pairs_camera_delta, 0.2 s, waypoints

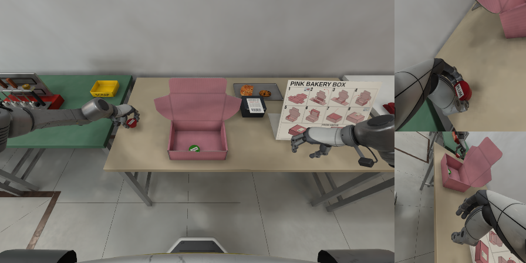R 407 77 646, 5 56 83, -82 -45 35, 43, tips 14 21 134, 26 81 136, 7 81 135, -11 43 71. L -349 -46 905, -6 56 83, -50 70 -51, 40, tips 14 -22 133, 26 -79 135, 7 -79 135, -11 -46 60. Base. Head 0 52. Camera 733, 0 -61 -79

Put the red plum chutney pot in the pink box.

R: position x=+0 y=+0 z=+0 rotation rx=+0.0 ry=+0.0 rz=+0.0 grip=+1 thumb thumb_x=+0 thumb_y=+0 thumb_z=+0 index index_x=+0 index_y=+0 index_z=+0 middle middle_x=+0 middle_y=+0 middle_z=+0 ring ring_x=+0 ring_y=+0 ring_z=+0 | L: position x=+6 y=-19 z=-37 rotation rx=-0.2 ry=+0.1 rz=+0.0 grip=-15 thumb thumb_x=+0 thumb_y=-11 thumb_z=-1 index index_x=-1 index_y=+6 index_z=-1 middle middle_x=+0 middle_y=+6 middle_z=-2 | base forward=+0 left=+0 turn_left=+0.0
